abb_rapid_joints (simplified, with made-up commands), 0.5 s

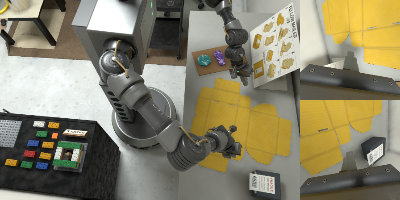R joints 80 42 -124 87 -31 -29 46, 603 -378 909, 47 -9 -88, 88 -8 48, 0. L joints 65 14 -95 74 -35 -32 14, 640 21 925, 50 -30 -82, -74 35 -58, 0. Torso joints 905. Base. Camera 330 -662 2101, -14 39 -91, 98 19 -7
T_ROB_R: MoveAbsJ [79.9,42.1,-124.1,87.4,-31.2,-28.9,45.7], v10, fine, tool0;
T_ROB_R: g_MoveTo 0.0;
T_ROB_L: MoveAbsJ [64.8,13.6,-94.6,73.7,-35.0,-32.1,14.3], v10, fine, tool0;
T_ROB_L: g_MoveTo 0.0;
Set_torso [905.3];
Set_base [0.0,0.0,0.0];

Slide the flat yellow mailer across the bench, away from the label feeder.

T_ROB_R: MoveAbsJ [76.9,42.0,-120.9,82.7,-31.7,-27.5,42.4], v50, fine, tool0;
T_ROB_L: MoveAbsJ [61.1,9.0,-89.5,63.6,-38.3,-34.6,27.6], v100, fine, tool0;
Set_base [0.2,0.0,0.0];
